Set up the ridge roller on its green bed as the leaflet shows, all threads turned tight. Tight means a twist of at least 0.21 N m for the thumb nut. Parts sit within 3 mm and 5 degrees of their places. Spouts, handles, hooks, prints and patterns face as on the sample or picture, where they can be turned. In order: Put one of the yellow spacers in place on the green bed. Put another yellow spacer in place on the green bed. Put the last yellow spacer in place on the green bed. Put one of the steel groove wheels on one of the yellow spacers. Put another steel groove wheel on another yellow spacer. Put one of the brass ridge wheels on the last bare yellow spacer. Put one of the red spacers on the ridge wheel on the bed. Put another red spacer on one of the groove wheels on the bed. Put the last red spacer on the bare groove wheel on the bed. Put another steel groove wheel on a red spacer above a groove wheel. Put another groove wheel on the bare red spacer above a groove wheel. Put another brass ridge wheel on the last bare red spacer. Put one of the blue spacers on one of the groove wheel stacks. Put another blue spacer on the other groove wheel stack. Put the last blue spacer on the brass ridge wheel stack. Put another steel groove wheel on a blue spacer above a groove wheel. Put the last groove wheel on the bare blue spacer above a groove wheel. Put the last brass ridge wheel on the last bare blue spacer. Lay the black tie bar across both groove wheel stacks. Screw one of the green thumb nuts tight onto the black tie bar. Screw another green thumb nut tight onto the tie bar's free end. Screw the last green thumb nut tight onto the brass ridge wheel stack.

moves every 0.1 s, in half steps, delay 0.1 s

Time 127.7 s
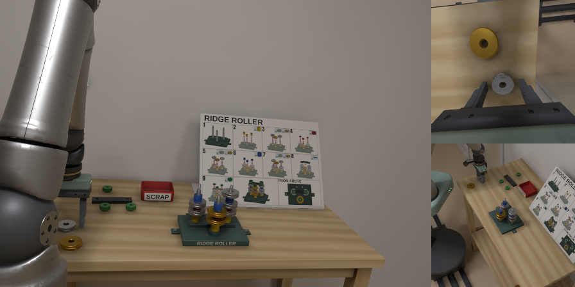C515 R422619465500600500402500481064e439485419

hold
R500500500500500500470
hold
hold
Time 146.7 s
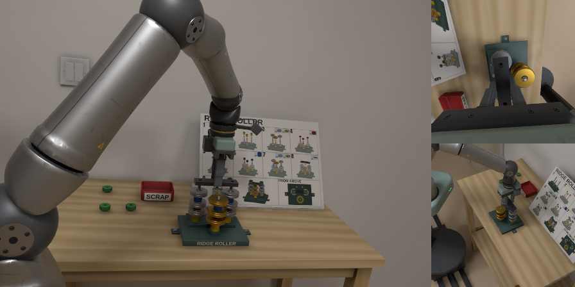C515 R512587482500600500518500402027e483492405

R500516500
R500516500
R500512500
R500506500500500500511
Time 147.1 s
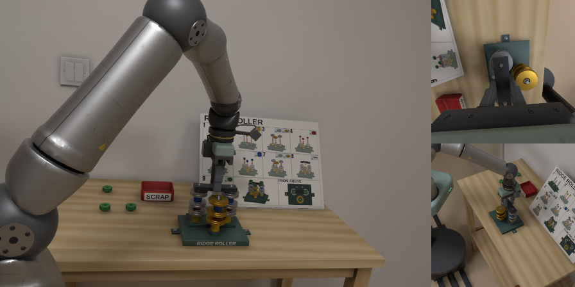C515 R512591482500600500519500402027e484493405

hold
hold
hold
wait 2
R498474501
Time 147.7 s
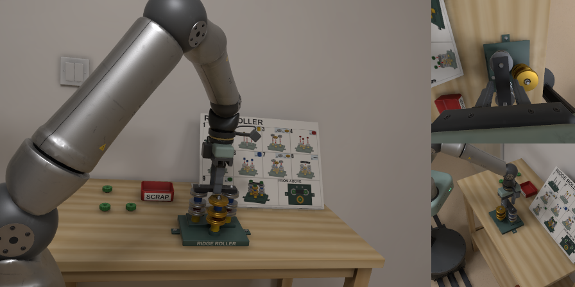C515 R512591482500600500519500402038e485493405

R491452505500506500500
R459466522500524500500
R424496543498540501510
R408514553498548501500
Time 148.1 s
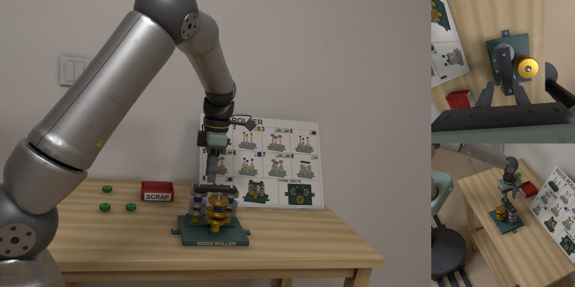C515 R503585487500600500501500400038e479490408

R408520553500550500500
R409524550500550500500
R409524552500550500500
R409524552500550500500
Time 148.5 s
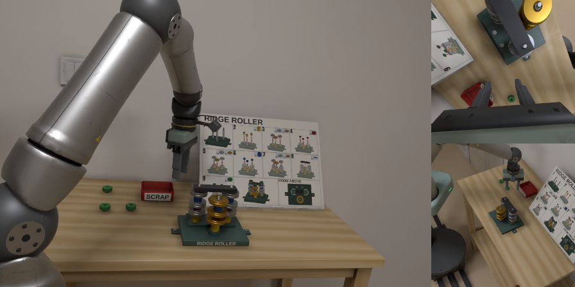C515 R479591500500600499459500409048e471492418

R409522552500550500500
R408524553502550499500
R407524551502550499500
R409522550501550502500
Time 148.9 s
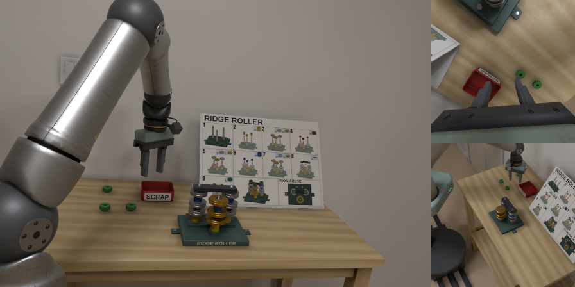C515 R458596511500600500428500431048e462495429

R409524552501550502500
R409524552500550500500
R409524550500550500500
R415530548500548500500
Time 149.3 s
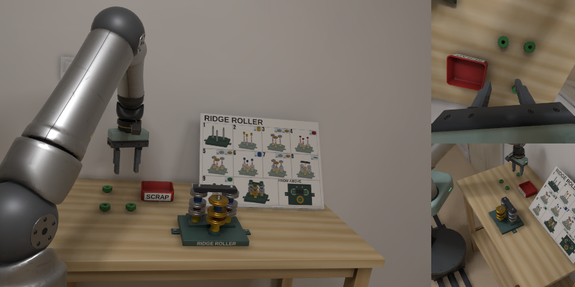C515 R441601521500600500409500459048e452502441

R424538543500542500500
R453544525502524499500
R485542507502508499500
R500524500
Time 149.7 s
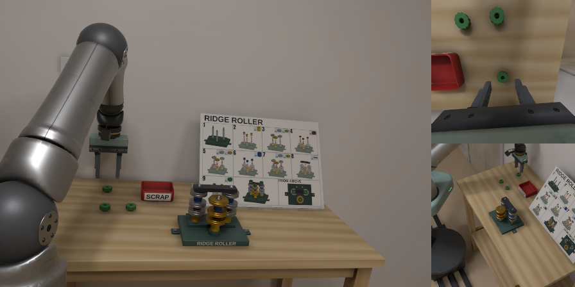C515 R430610527500600500402500479048e445509449

R501508502
hold
R502500499
hold
hold
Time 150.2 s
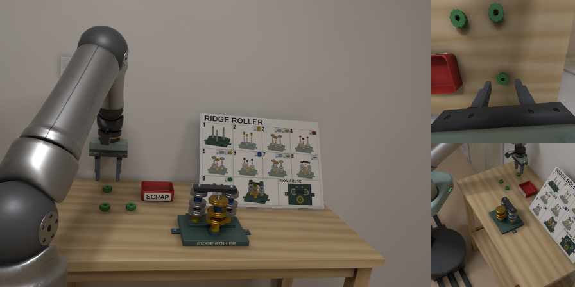C515 R430611527500600500402500479048e445509449

R500520500
R500540500
R500540500
R500526500
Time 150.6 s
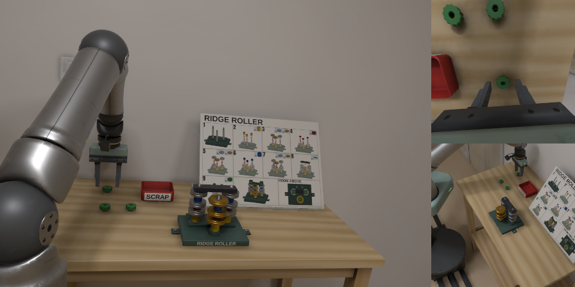C515 R430617527500600500402500478048e445512451

R500514500
R500506500
hold
R500498500500500500470
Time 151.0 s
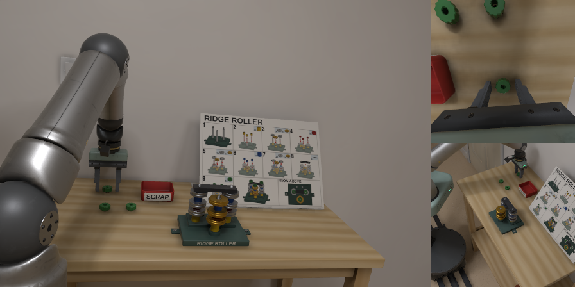C515 R430619527500600500402500478048e445513452

hold
hold
hold
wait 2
R511482494500492500500
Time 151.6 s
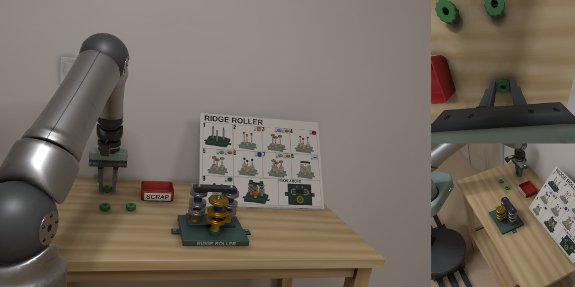C515 R430619527500600500402500478028e445512452

R525464488500482500500
R551456475500464500500
R573460466498448501500e561468460
R584464461498440501500
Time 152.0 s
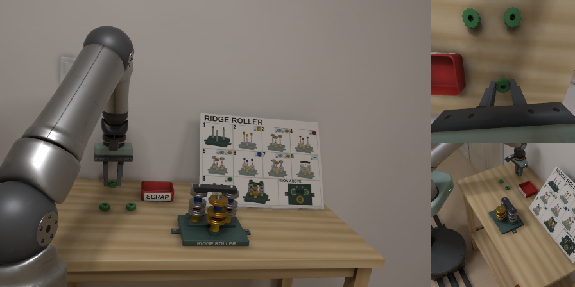C515 R441610522500600500412500453028e453506445

R585468458500438500500
R583468459500438500500
R586468460500436500500
R586468460500436500500
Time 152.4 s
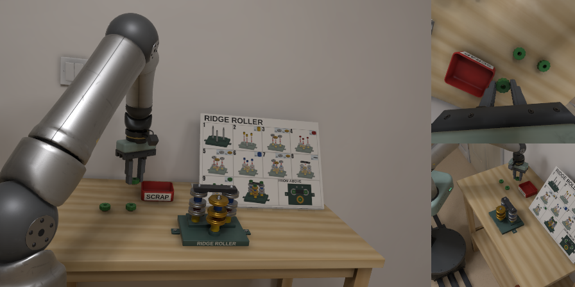C515 R457604514500600500439500421028e466500434

R587468458500436500500
R585470458498438501500
R586470460498438501500
R585468458500436500500
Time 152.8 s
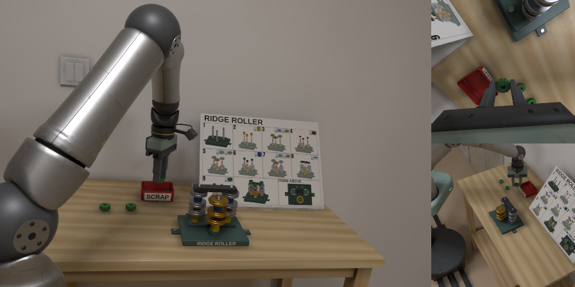C515 R477597505500600500483500401028e476497423

R585468458500436500500
R585468458500436500500
R586470460500436500500
R588470459500436500500
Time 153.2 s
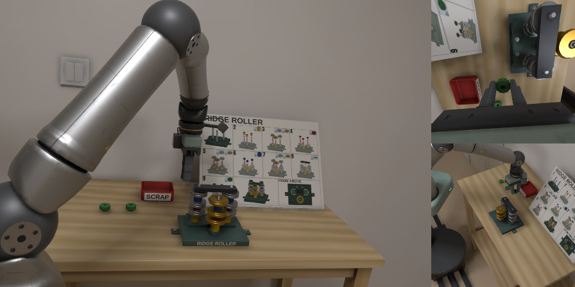C515 R496589496500600500532500405028e485496412

R586470460500438500500
R584474461500438500500
R578480462500440500500
R560496472500456500500
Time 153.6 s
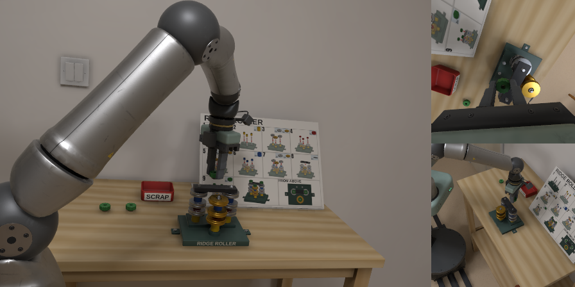C515 R518583486500600500576500435028e493498403

R534506483500474500500
R515508493499488498500
hold
hold
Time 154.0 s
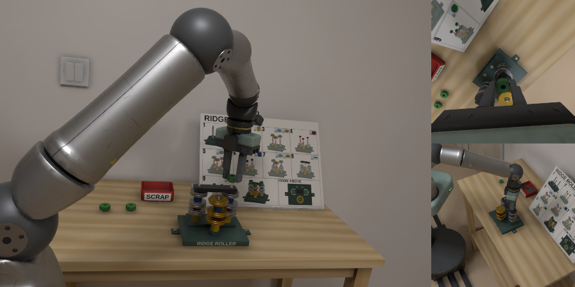C515 R523584484500600500583500445028e496499402

hold
R500506500
R500512500
R500512500
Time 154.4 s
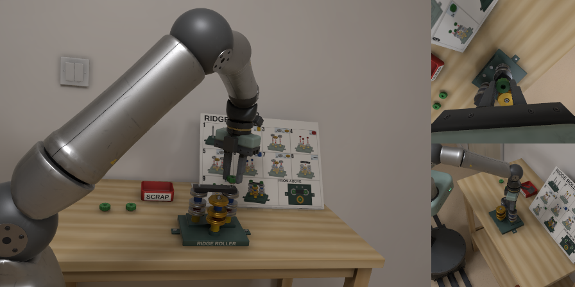C515 R522585484500600500583500445028e496500402

R500508500500506500500
R500504500502542499500
R500500500500582500500
R500500500500598500500
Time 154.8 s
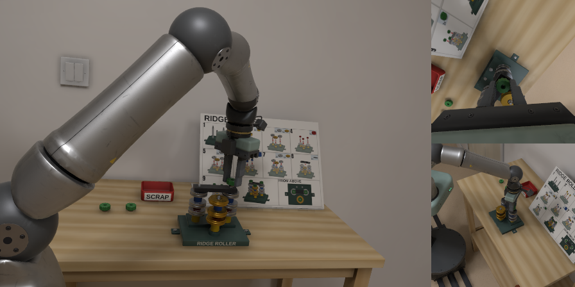C515 R522586484500600500561500421028e494498404

R500500500500600500500e480490510
R500500500500600500500
R500500500500600500500
R500500500500600500500
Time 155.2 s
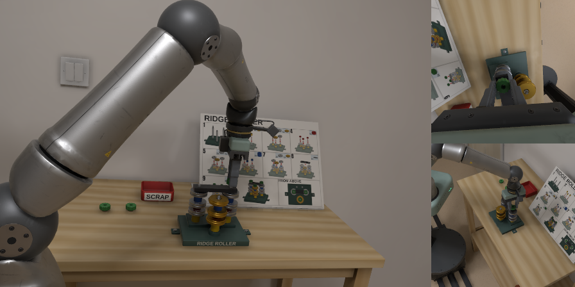C515 R522586484500600500479500402028e489496406

R500500500500600500500
R500500500500600500500
R500500500500602500500
R500500500500600500500
